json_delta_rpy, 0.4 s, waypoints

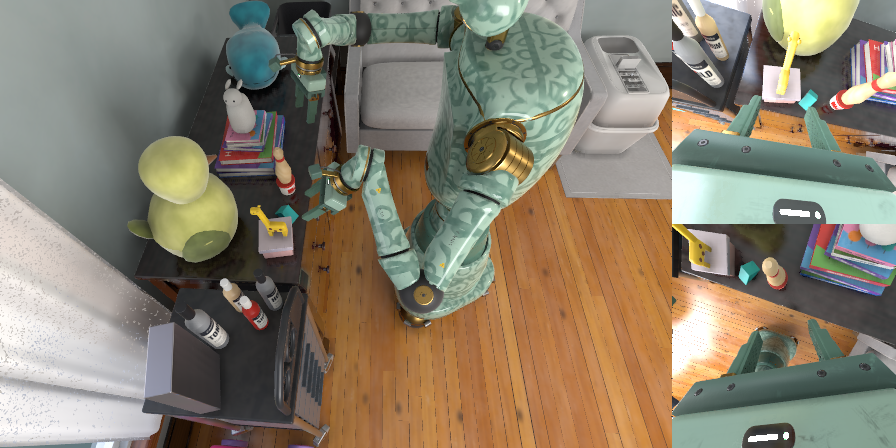R 504 -13 1144, 19 12 -97, 52 -86 -1, 65. L 473 249 1072, 70 0 -72, 1 -100 1, 62. Camera 318 780 1833, 9 -53 -84, -100 -7 -6

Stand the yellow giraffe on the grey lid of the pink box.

{"done": true}
